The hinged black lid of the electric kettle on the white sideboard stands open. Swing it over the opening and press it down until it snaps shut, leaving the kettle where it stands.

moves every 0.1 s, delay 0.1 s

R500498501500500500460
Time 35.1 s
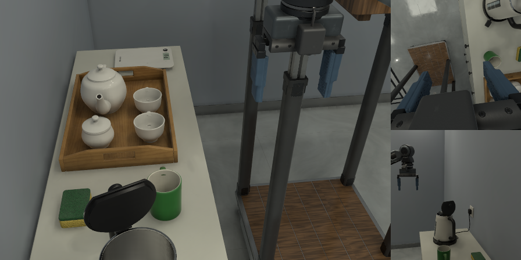C536 R535584387500600500401500487094e615564373

R491500502498498502460
R475503503495495505460
R460505506493493508500
R450505507492491509460
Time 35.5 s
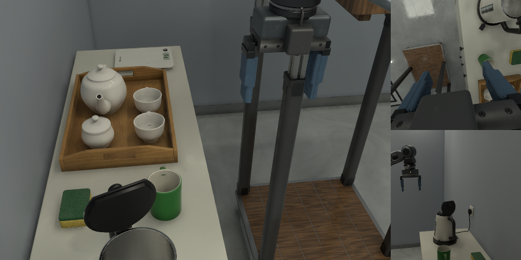C536 R525586388494600494402493481082e609563375

R446505509491490510460
R444504510490490511460
R444504509490490512460
R444504508490490512460e461508518
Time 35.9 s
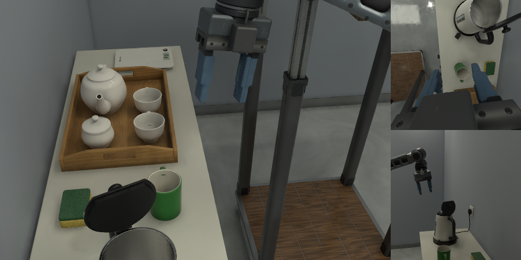C536 R502588391482596480408476469046e595561383

R445505506490490511460e459515518
R445508504490490511463e461513520
R449510500490490511500
R454513495491491510500
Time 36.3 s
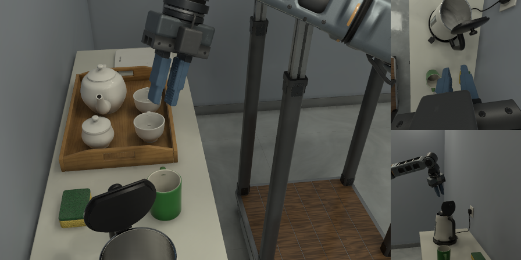C536 R480592392473589463418459461010e578566391

R465513491492493509500
R475513489494494507500
R486509491496496505500
hold
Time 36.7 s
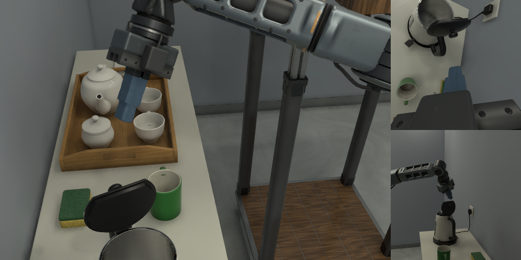C536 R468598388468583453426448458000e572570395

hold
hold
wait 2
R502496501
hold
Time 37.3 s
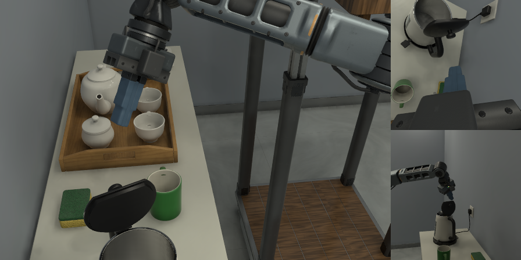C536 R468598388468582453426447458000e572570395

hold
hold
R497508494501501500500
R494519485502501501500
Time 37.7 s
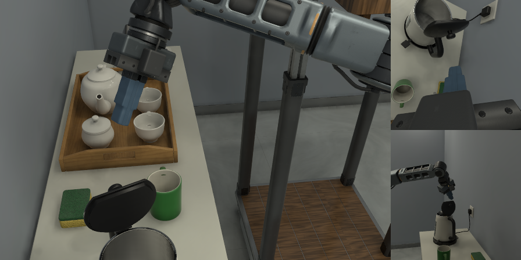C536 R468598387468582453426447458000e572570395

R493528475502502502500
R496528471502502502500
R502523469503502501500
R508514470503502502500
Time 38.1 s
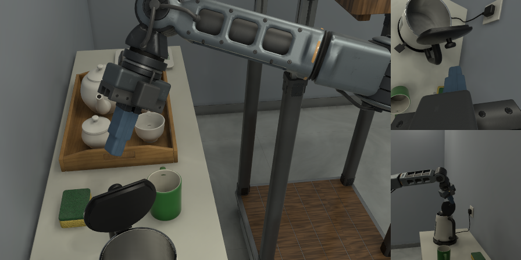C536 R466610376465583457426447458000e574578388

R514506470503502502500
R518502468504503502500
R520503467504504502500
R521508466505503503500
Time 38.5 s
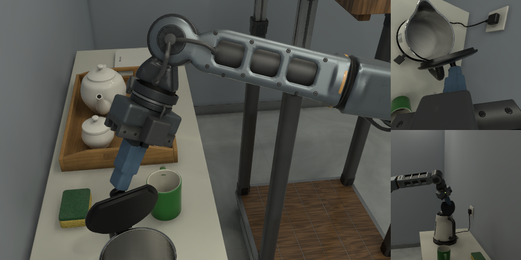C536 R471613363461584462426447458000e584581380

R518511470505503503500
R516513474504503502500
R511515483503503502500
R507516491
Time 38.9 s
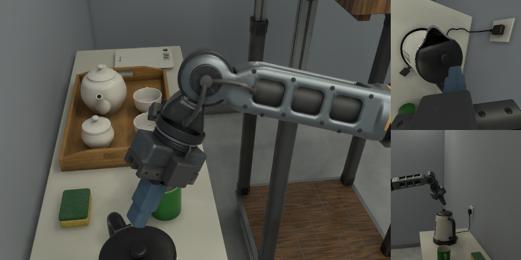C536 R479619350457585470426447458000e593587372

R503515497e505515494
R501512500500500500500e500511497
R500511501
R500509501
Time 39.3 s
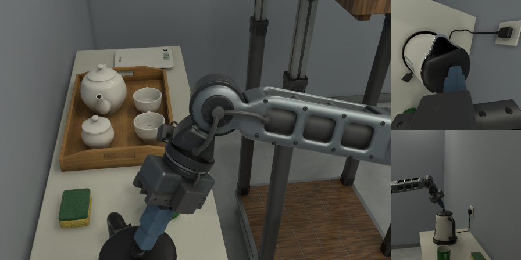C536 R480625349456585471426447458000e594591371

R501510501
R501512502
R501511502
hold
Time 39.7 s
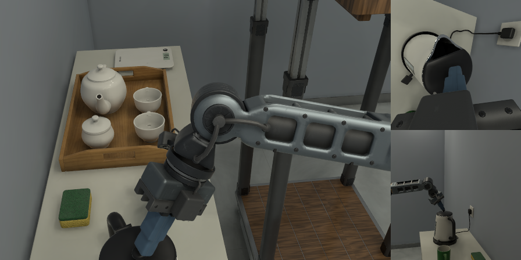C536 R480627348454584470427446458000e595592370

hold
hold
R500513502
R500516502
R500517502
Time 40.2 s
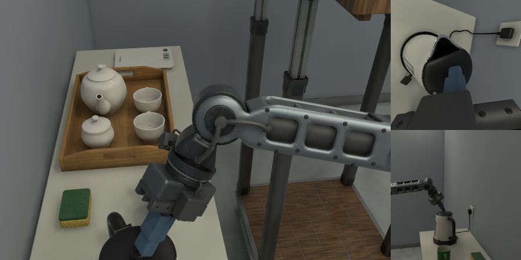C536 R480628348453583470428445459000e595593370

hold
hold
R500501502
R501484503502500497540
R502462507501500498540
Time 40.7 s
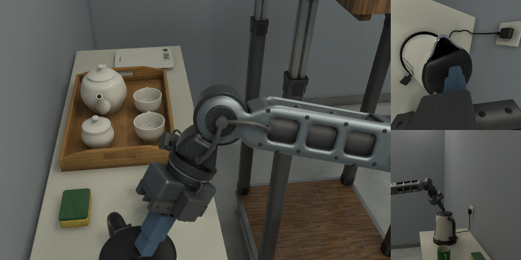C536 R480627349455584471427446458000e595591370

R504446512500500499540
R506443520500500499540
R509448525500500500540
R508459525500500500540
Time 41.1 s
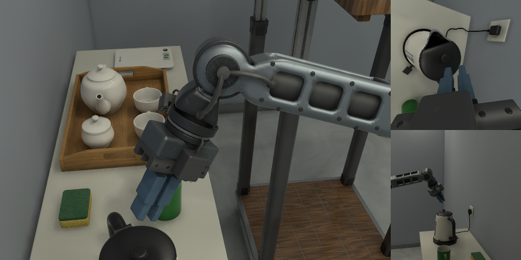C536 R481607354456585471426447458021e594579374

R507472520500500500540
R503484513500500500540
R502494505500500500540
R501498502500500500540
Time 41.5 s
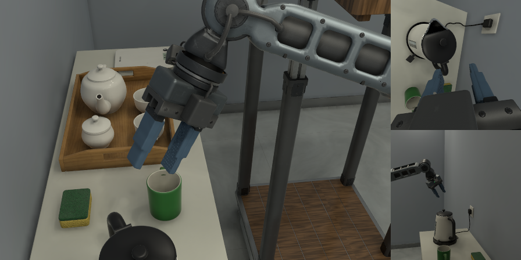C536 R483597361455585471427447458057e595574376

R501499501500500500533
hold
hold
R500498502
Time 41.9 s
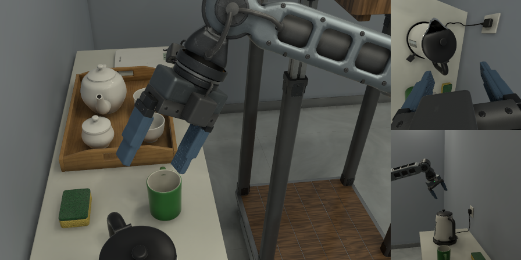C536 R483597361455585471426447458093e595574376

hold
R500499501
hold
hold
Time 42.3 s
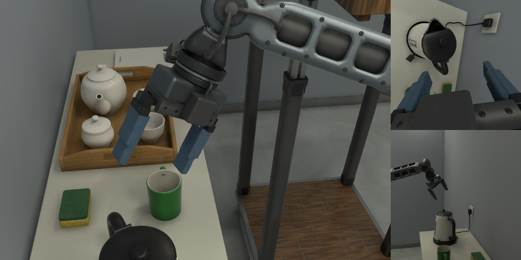C536 R483597361455585471426447458094e595574376

hold
hold
hold
hold
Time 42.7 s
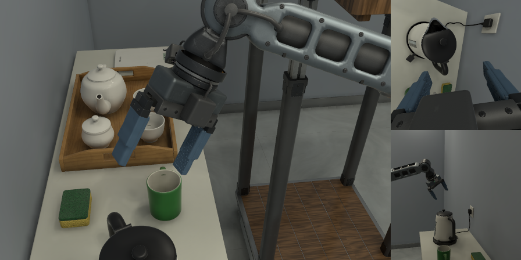C536 R483597361455585471426447458094e595574376

hold
hold
hold
hold
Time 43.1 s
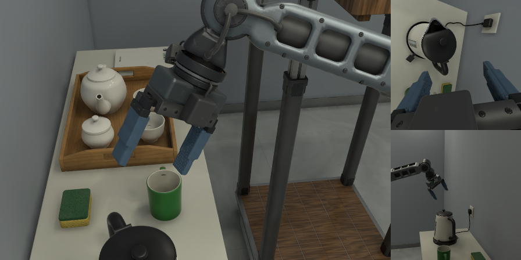C536 R483597361455585471426447458094e595574376

done
